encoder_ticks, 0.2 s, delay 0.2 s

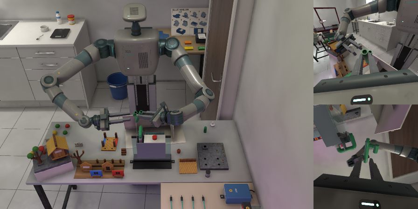R joints 78 47 -107 98 17 47 76, 560 -40 346, -9 99 6, -91 -11 39, 28. L joints 62 30 -54 82 -50 89 -68, 559 40 358, -52 -78 -35, -85 52 10, 19. Torso joints 810. Base. Camera 1852 159 1491, -77 -2 -63, 0 100 -2
2940,2580,835,3168,2242,2584,2916,28,2749,2391,1432,2978,1484,3063,1277,19,810,0,0,2048

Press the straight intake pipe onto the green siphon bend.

3007,2557,786,3164,2124,2487,2885,28,2772,2468,1369,3113,1356,2958,1479,0,810,0,0,2048
